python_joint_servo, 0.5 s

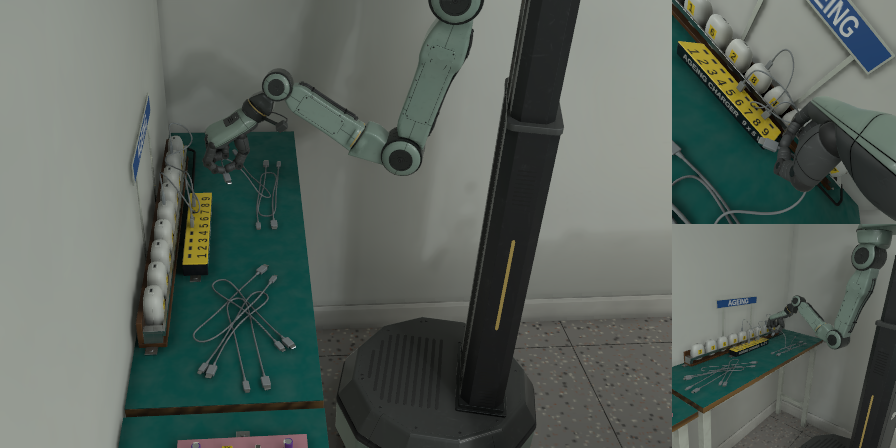R joints 2 6 113 16 -81 -29, 603 49 87, 12 -4 -99, 88 47 8, 0, tips 23 47 129, 26 63 131, 8 54 76, -14 51 68. Torso joints 656. Base. Camera 91 1732 1114, 11 -82 -56, -99 -16 4
arm.servo_j([0.041, 0.112, 1.978, 0.285, -1.410, -0.510])
arm.gripper.move(0.000)
arm.move_thumb(0.023, 0.047, 0.129)
arm.move_index(0.026, 0.063, 0.131)
arm.move_middle(0.008, 0.054, 0.076)
arm.move_ring(-0.014, 0.051, 0.068)
torso.move(0.656)
base.move(0.000, 0.000, 0.000)

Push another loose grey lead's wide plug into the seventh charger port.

arm.servo_j([0.039, 0.042, 2.041, 0.519, -1.284, -1.084])
arm.move_thumb(0.025, 0.055, 0.124)
arm.move_index(0.027, 0.055, 0.126)
arm.move_ring(-0.014, 0.051, 0.067)
